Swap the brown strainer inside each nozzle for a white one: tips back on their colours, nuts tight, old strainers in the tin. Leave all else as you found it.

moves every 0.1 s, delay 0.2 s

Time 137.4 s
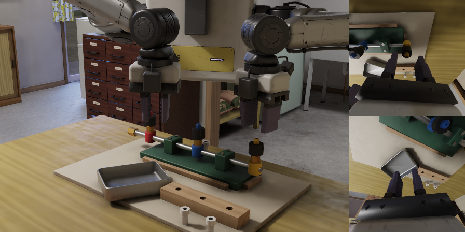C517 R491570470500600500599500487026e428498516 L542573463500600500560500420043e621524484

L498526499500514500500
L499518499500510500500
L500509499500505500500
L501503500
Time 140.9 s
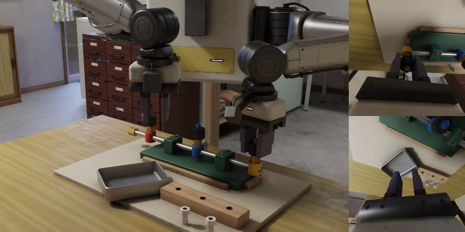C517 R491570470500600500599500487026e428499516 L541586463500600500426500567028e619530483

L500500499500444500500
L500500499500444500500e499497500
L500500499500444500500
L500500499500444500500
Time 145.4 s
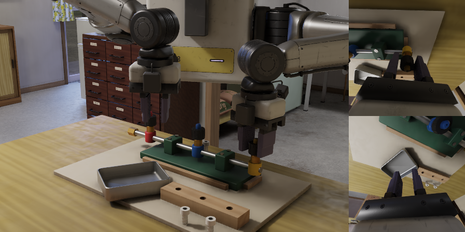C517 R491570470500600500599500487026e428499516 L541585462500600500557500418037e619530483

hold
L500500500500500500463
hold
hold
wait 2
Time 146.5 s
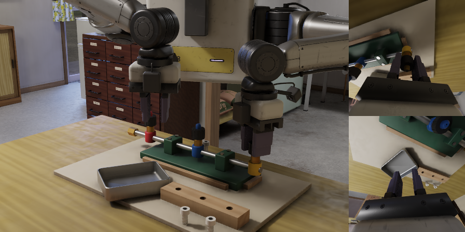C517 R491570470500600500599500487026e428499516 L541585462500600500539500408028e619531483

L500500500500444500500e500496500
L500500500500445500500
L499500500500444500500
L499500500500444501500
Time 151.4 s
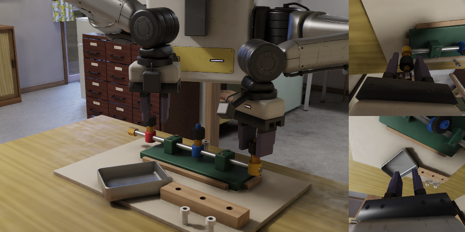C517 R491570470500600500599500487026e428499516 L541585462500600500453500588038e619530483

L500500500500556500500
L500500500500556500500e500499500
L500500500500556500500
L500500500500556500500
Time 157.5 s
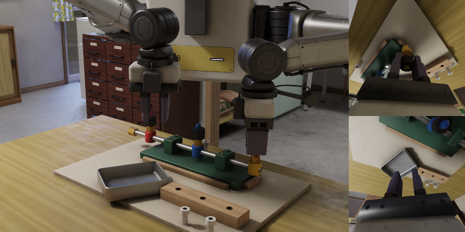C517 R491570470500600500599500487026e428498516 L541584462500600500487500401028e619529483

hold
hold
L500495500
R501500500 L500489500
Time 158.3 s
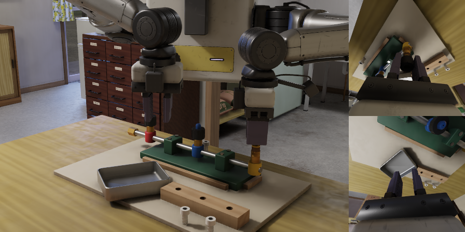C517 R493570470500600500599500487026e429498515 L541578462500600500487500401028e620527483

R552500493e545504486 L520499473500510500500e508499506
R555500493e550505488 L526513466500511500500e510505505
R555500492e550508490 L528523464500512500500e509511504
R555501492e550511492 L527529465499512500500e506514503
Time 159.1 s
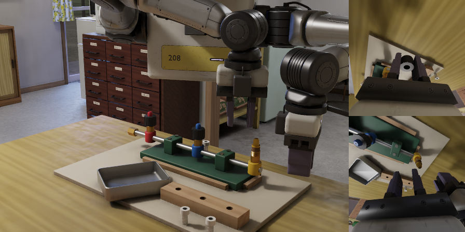C517 R535571463500600500599500487026e466504507 L558588439500600501458500409028e625531486

R503508499 L503534495500506500500
L501523499
L500511500
R500500500
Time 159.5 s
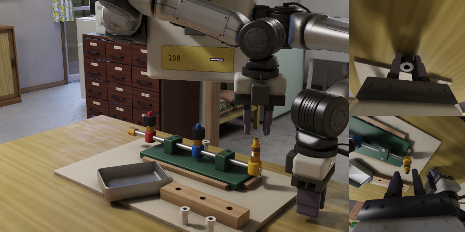C517 R541575463500600500599500487026e474509506 L561604435500600500448500415028e623538485

hold
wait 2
R500506500 L500500500500500500515
R500512500
R500515500
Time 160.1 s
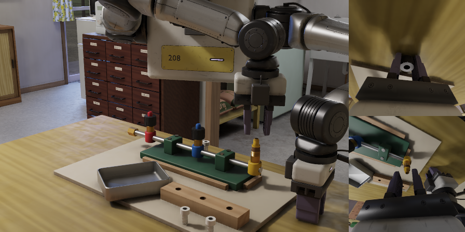C517 R541575463500600500599500487026e474509506 L561605435500600500448500415028e623539485

R500514500
R501508500
R500503500
hold
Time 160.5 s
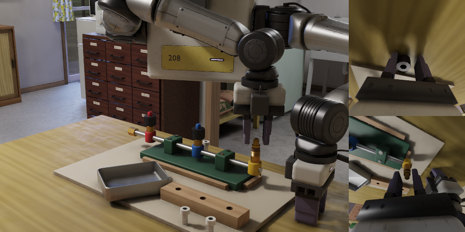C517 R541580462500600500599500487026e475512505 L561605435500600500448500415043e623539485

R500500500500500500483
hold
hold
hold
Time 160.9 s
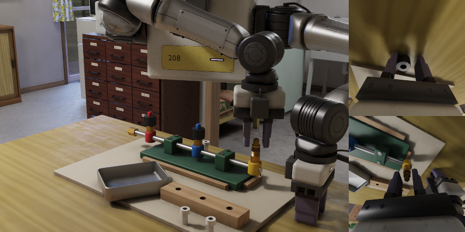C517 R541581462500600500599500487026e475512505 L561605435500600500448500415043e623539485

hold
hold
hold
hold
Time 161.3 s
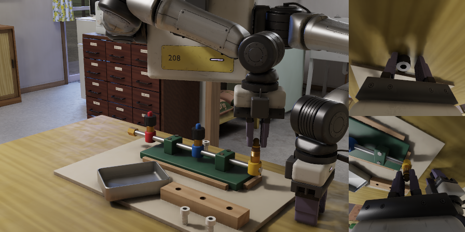C517 R541581463500600500599500487011e475512505 L561605435500600500448500415043e623539485

hold
R500500500500500500496
R500500500500500500508
hold
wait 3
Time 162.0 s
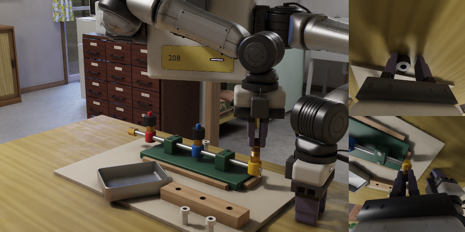C517 R541581463500600500599500487010e475512505 L561605435500600500448500415043e623539485

hold
hold
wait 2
R500494500 L500501500
R498488501
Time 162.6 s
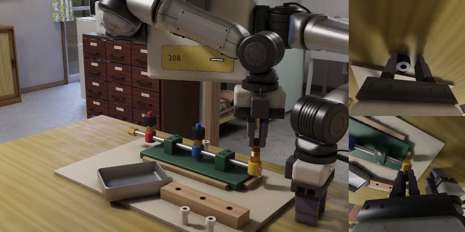C517 R541581463500600500599500487010e475512505 L561605435500600500448500415043e623539485

R492485509500497500500 L500501500
R486486520500494500500
R478488531501492500500 L499497500
R473490538501491500500e462475508 L500492500
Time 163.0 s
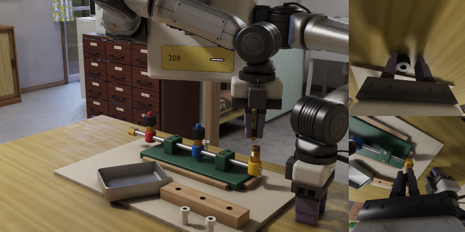C517 R539576465500600499599500490010e472509506 L562606435500600500448500415043e623540485

R471492541501490500500e462476510 L500484500
R470493542501490500500e463479511 L499476502500501500487
R470493542501490500500 L493467509500507500500
R470493541500489500500 L487463517500514500500
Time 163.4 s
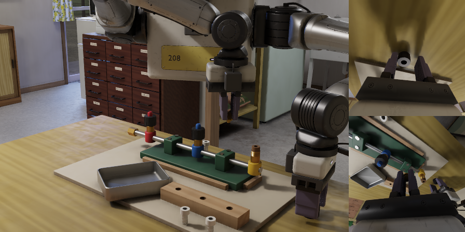C517 R527572482500600500600500504010e458499509 L561601435500600500448500415043e623538485

R470494542501489500500 L480465527500518500500
R471495541501490500500 L476470533500518500500
R472497539501491501500e473489514 L473475537500518500500
R475499536500491501500e477489514 L472478537501518500500
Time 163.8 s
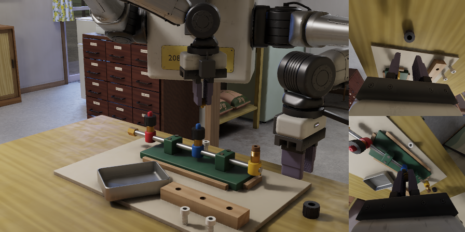C517 R515569499501600500598499519010e442492514 L555586444500600500431500428030e625532486

R482502526500493500500e483495509 L474483534501516500500e490488495
R489505515501496500500e490500504 L478489529501513500500
R495504506 L486498519500509500500
L494506509500504500500
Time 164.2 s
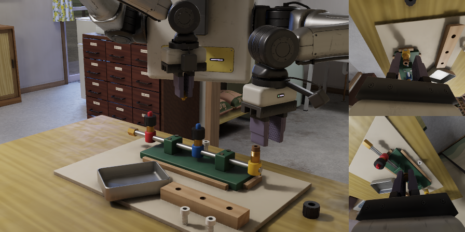C517 R505569513500600499595500530010e432488520 L544577459500600500415500447030e622527485

L498506503
hold
L500500499500501500500
hold
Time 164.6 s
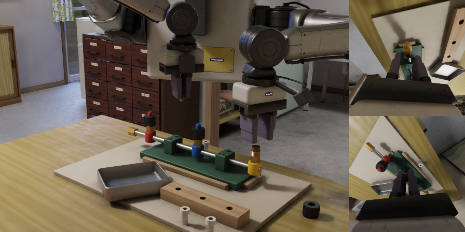C517 R505570514500600500595500531010e431489520 L541578463500600500412500452030e620527484

L500500500
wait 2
L500505500
L499511499
L499513499
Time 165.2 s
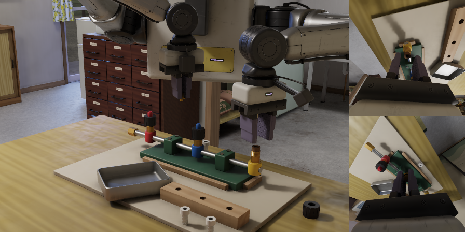C517 R505570514500600500595500531010e431489520 L541578463500600500412500453030e620527483

L499512500
L500507500
hold
L500500500
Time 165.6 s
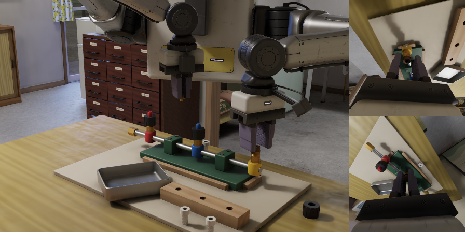C517 R505570514500600500595500531010e431489520 L541583462500600500412500453030e620529483

L500500500500500500484
hold
hold
hold
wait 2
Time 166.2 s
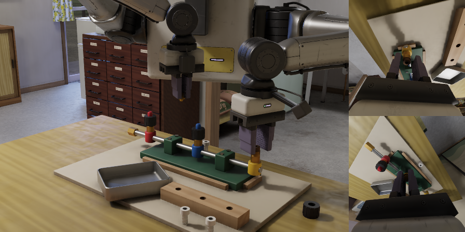C517 R505570514500600500595500531010e431489520 L541584462500600500412500453030e620530483

hold
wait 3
L500496500
L500491500
L500484500
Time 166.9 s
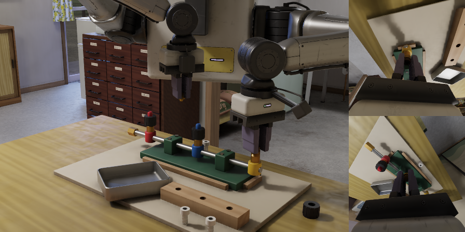C517 R505570514500600500595500531010e431489520 L541584462500600500412500453016e620530483

L498480500
L488483500
L475490500
L460497500e465495485
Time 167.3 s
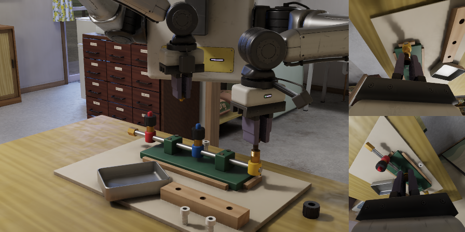C517 R505570514500600500595500531010e431489520 L540578463500600500412500453016e620527483

R500500500 L451502501e455497483
L447505501e450500484
L447506501e449502487
L448507501e448504490
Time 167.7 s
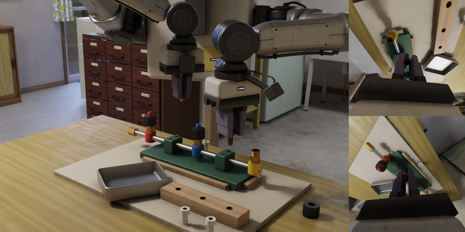C517 R505570513500600500595500531010e431488520 L525576463500600500412500453016e605525477

L448507501e448505493
R500500500 L447507501e447506496
L448508500e450504500
L452510501
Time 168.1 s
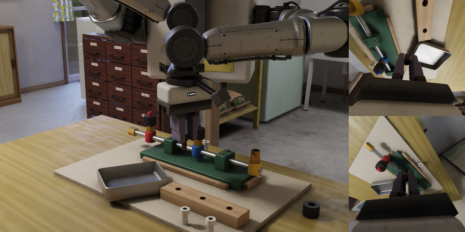C517 R505570514500600500595500531010e431488520 L502579463501600500412501453016e583527473

L458511501
L473511500
L488512500
L498508500
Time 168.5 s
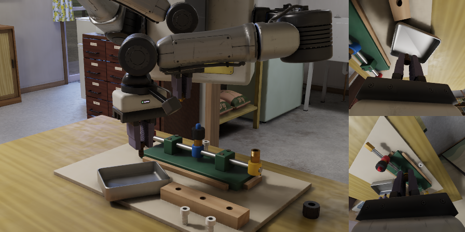C517 R505570514500600500595500531010e431489520 L481583464500600500412500453016e562529474

L500503499
L500500499
hold
hold
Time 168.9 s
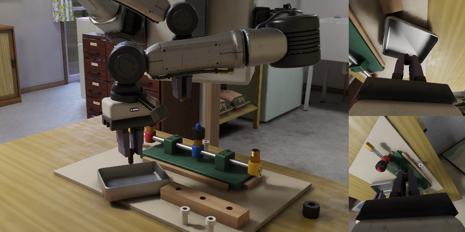C517 R505570514500600500595500531010e431489520 L478586464500600500412500453016e559531474

L501506501
L501512501
L501520501
L500523500
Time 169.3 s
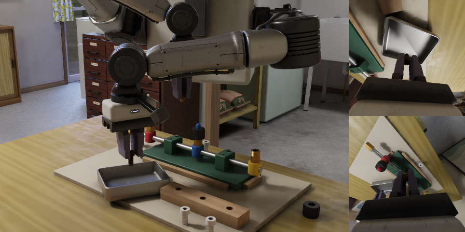C517 R505570513500600500595500531010e431489520 L478588464500600500412500453016e559532474

L500519500
L500512500500500500510
hold
L500502500
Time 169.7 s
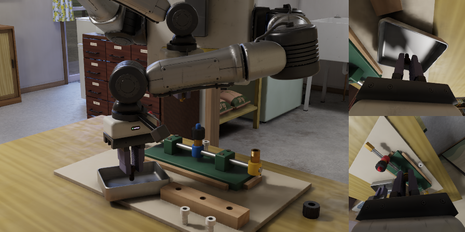C517 R505570514500600500595500531010e431489520 L478596464500600500412500453016e558536474

hold
L500500500
hold
hold
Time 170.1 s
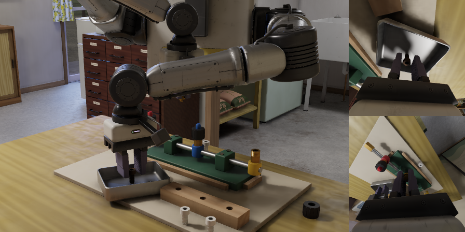C517 R505570514500600500595500531010e431489520 L478597464500600500412500453026e558537474

hold
L500493500
L501486498500499500505
L508485490500498500500
L516488480500498500500
L523490470500497500500
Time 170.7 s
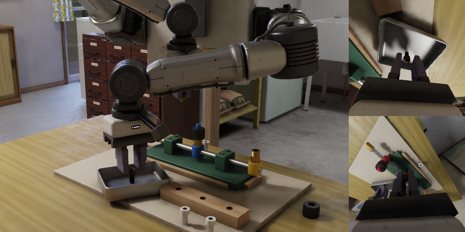C517 R505570514500600500595500531010e431489520 L478594464500600500412500452026e559536474

L528493463500496500500
L531495460500496500500
L531497459500496500500
L531497459500495500500
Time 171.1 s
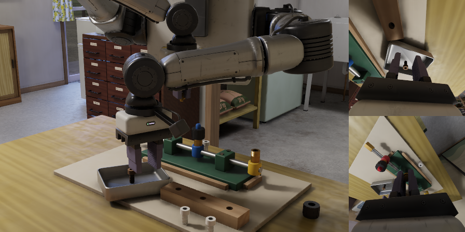C517 R505570514500600500595500531010e431489520 L487590452500600500414500448031e566534473

L531498460500495500500
L531498459500496500500
L530499460500496500500
L528501463500496500500
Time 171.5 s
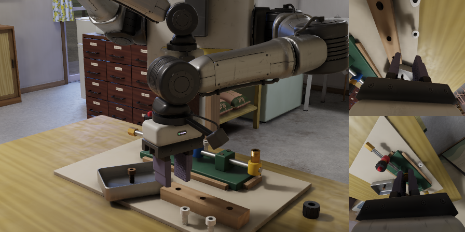C517 R505570514500600500595500531010e431489520 L501588434500600500418500443031e573534473

L525504469499496499500
L515508481
L506510491
L501508498500500500500
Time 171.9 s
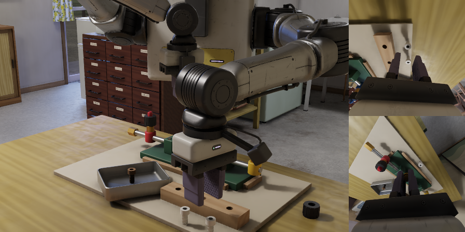C517 R505570513500600500595500531010e431489520 L513589418500600501422500438031e573535473

hold
L500500500
hold
hold
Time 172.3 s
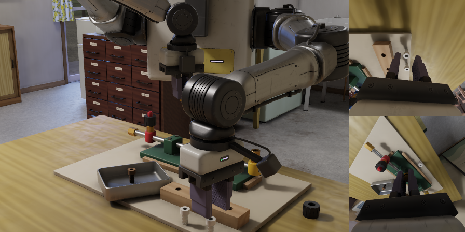C517 R505570514500600500595500531010e431489520 L515592416500600500422500437031e573537473

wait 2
L500506500
L500512501
L500515501
L500513501
L500508500
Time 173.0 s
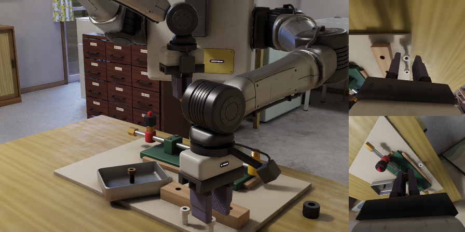C517 R505570514500600500595500531010e431489520 L514595416500600500422500437031e573538473

L500503500
hold
L500500500500500500483
hold
hold
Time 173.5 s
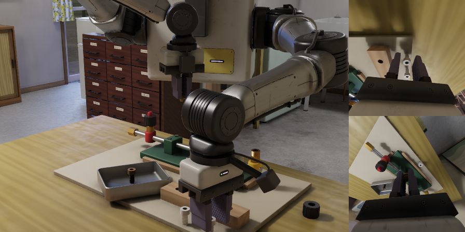C517 R505570513500600500595500531010e431489520 L515598416500600500422500437031e573540473

hold
hold
hold
hold
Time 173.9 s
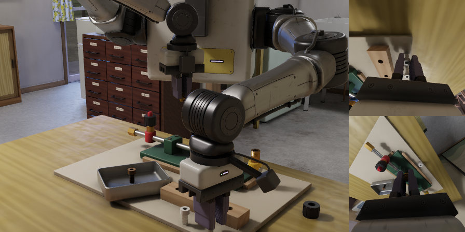C517 R505570514500600500595500531010e431489520 L515598416500600500422500437016e572540473

hold
L500493500
L502484503
L508475513500502500500
L514471525500504500500
L520473535500505500500
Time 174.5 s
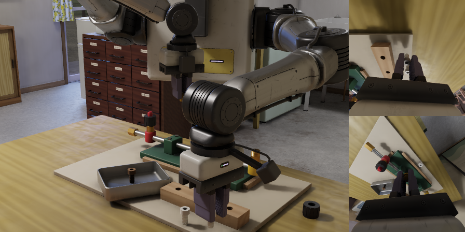C517 R505570513500600500595500531010e431489520 L515593417500600500422500438016e574538473

L523478541501505500500
L526481545501505500500
L526483546501505500500e544485511
L526484547501505500500
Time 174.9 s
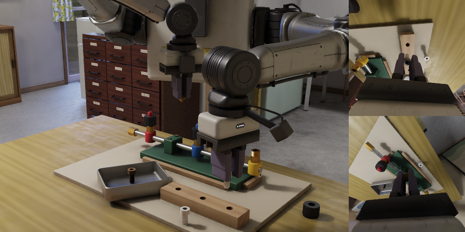C517 R505570514500600500595500531010e431489520 L524582433500600500418500443016e592531474

L525485546501505500500
L524488544501504500500
L522492540501504500500
L516499528501503500500
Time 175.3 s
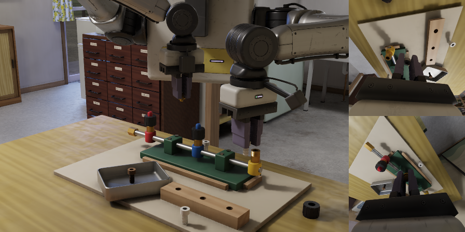C517 R505570514500600500595500531010e431489520 L535575452500600500414500450016e610526479

L509504515500502500500
L503504506
hold
L500501500501500500500
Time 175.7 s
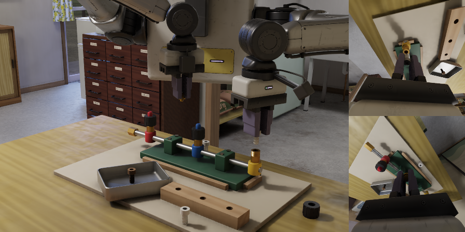C517 R505570514500600500595500531010e431489520 L541575462500600499412500453016e620526484

hold
hold
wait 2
L500505500
L500510500
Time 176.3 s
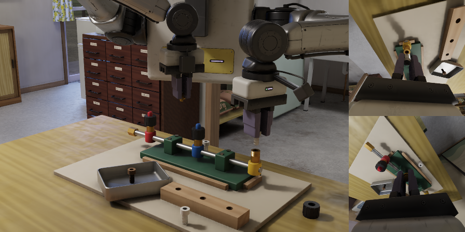C517 R505570514500600500595500531010e431489520 L541576462500600500412500453016e620526484

L500514500
L500516500
L500514500
L500511500
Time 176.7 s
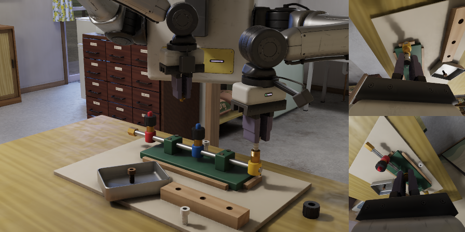C517 R505570514500600500595500531010e431489520 L541579462500600500412500453016e620528483

L500506500
hold
hold
L500500500500500500509
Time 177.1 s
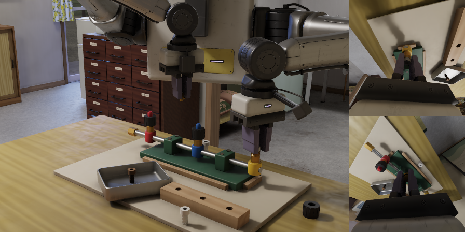C517 R505570514500600500595500531010e431489520 L541584462500600500412500453016e620530483

hold
hold
hold
R502500497500501500500 L500497500
R506501491500502500500 L500490500
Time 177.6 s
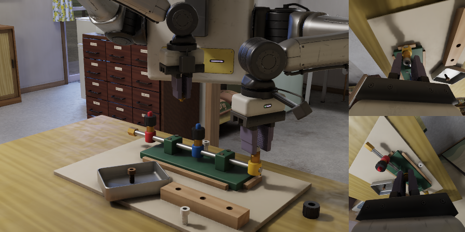C517 R505570514500600500595500531010e431489520 L541584462500600500412500453025e620530483

R514501481500504500500 L504485496500497500517
R522502469500507500500 L510485489500493500500e506491504
R528502461500510500500 L517493479500488500500e508494505
R530503457499511500500 L524506470500484500500
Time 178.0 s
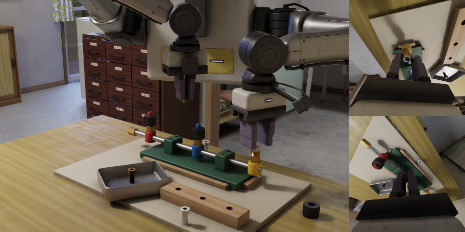C517 R508570509500600500596500528010e434490518 L541580462500600500413500451034e620529483

R531503456499511500500 L529518466500482500500
R532503455499511500500e536513487 L530524465500482500500
R533503455499511500500e538514489 L528526466500482500500
R532503455499511499500e539517490 L526528469499482499500
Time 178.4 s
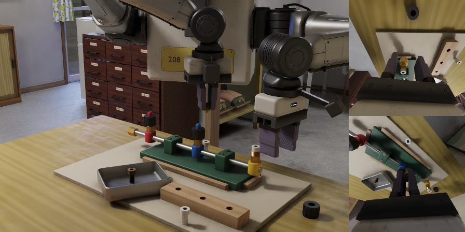C517 R520571492500600501599500513010e447496512 L551582450500600501425500434042e624529486

R530505457500511499500e539520491 L519526478499486499500
R529506458499511500500 L510520488499492500500
R524509467499509500500 L504513495500497500500
R514511480499505500500 L501506499500499500500
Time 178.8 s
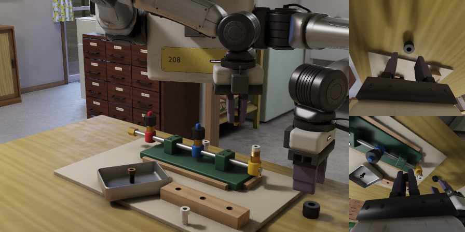C517 R534573472500600501600500496010e464503507 L561593437500600500444500417042e626534486

R506509490499503500500
hold
hold
hold
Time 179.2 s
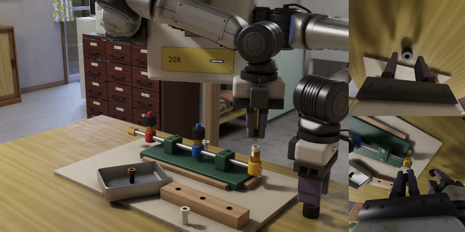C517 R540577462500600500599500487010e474510506 L562597436500600500447500415042e625536486

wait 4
R500503500 L500504500
R501506501 L500508500
R501508501 L500515500
R500507501 L500519500
